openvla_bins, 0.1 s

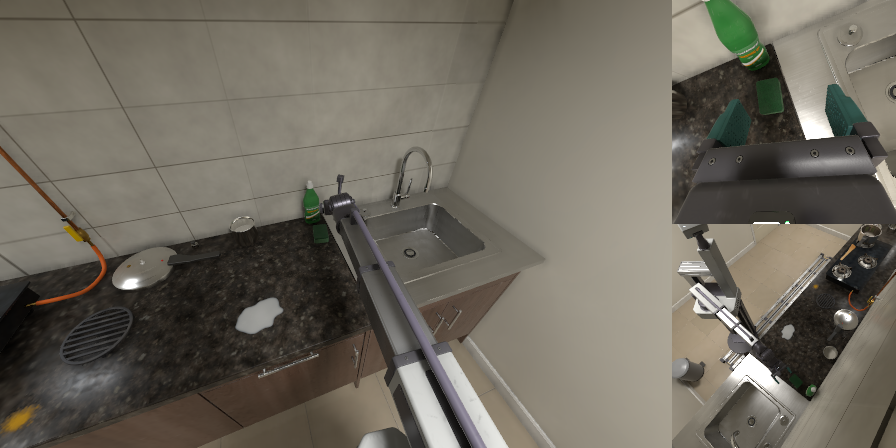R -4 -62 906, -10 -1 99, 99 -8 10, 94. Base. Camera 1651, 0 -76 -64

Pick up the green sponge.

123 129 127 128 128 128 255 128 128 128
